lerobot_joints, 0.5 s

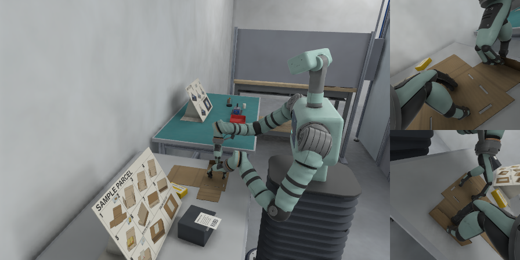R joints 41 30 -35 96 96 -108 -6, 437 -110 22, 0 -25 -97, 0 97 -25, 0, tips 13 31 103, 17 40 104, 6 41 102. L joints 18 14 -36 115 29 -89 80, 422 20 16, 5 -35 -94, -100 0 -6, 50, tips 13 -8 105, 17 -71 105, 3 -70 106. Torso joints 289. Base. Camera 263 1248 787, 21 -90 -38, -97 -23 2
{"right_j1.pos": 40.9, "right_j2.pos": 30.3, "right_j3.pos": -35.0, "right_j4.pos": 96.2, "right_j5.pos": 96.4, "right_j6.pos": -108.0, "right_j7.pos": -6.2, "right_grip.pos": 0, "right_thumb_x.pos": 12.7, "right_thumb_y.pos": 31.5, "right_thumb_z.pos": 103.1, "right_index_x.pos": 17.4, "right_index_y.pos": 39.6, "right_index_z.pos": 104.5, "right_middle_x.pos": 6.4, "right_middle_y.pos": 40.7, "right_middle_z.pos": 102.3, "left_j1.pos": 17.6, "left_j2.pos": 13.9, "left_j3.pos": -36.1, "left_j4.pos": 115.2, "left_j5.pos": 28.7, "left_j6.pos": -89.2, "left_j7.pos": 79.9, "left_grip.pos": 61, "left_thumb_x.pos": 12.7, "left_thumb_y.pos": -8.2, "left_thumb_z.pos": 104.8, "left_index_x.pos": 17.4, "left_index_y.pos": -70.5, "left_index_z.pos": 105.5, "left_middle_x.pos": 3.3, "left_middle_y.pos": -70.2, "left_middle_z.pos": 105.6, "t1.pos": 289.1, "forward.pos": 0.0, "left.pos": 0.0, "turn_left.pos": 0.0}

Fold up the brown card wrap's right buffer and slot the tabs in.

{"right_j1.pos": 52.2, "right_j2.pos": 27.2, "right_j3.pos": -48.9, "right_j4.pos": 91.1, "right_j5.pos": 96.7, "right_j6.pos": -120.1, "right_j7.pos": 10.3, "right_grip.pos": 0, "right_thumb_x.pos": 18.7, "right_thumb_y.pos": 61.5, "right_thumb_z.pos": 85.1, "right_index_x.pos": 14.9, "right_index_y.pos": 16.6, "right_index_z.pos": 89.5, "right_middle_x.pos": 4.6, "right_middle_y.pos": 33.2, "right_middle_z.pos": 97.6, "left_j1.pos": 17.3, "left_j2.pos": 14.3, "left_j3.pos": -36.9, "left_j4.pos": 113.9, "left_j5.pos": 27.3, "left_j6.pos": -86.8, "left_j7.pos": 79.5, "left_grip.pos": 70, "left_thumb_x.pos": 7.6, "left_thumb_y.pos": -4.2, "left_thumb_z.pos": 104.5, "left_index_x.pos": 17.4, "left_index_y.pos": -70.1, "left_index_z.pos": 105.5, "left_middle_x.pos": 2.7, "left_middle_y.pos": -73.7, "left_middle_z.pos": 107.2, "t1.pos": 288.5, "forward.pos": 0.0, "left.pos": -0.1, "turn_left.pos": 0.0}
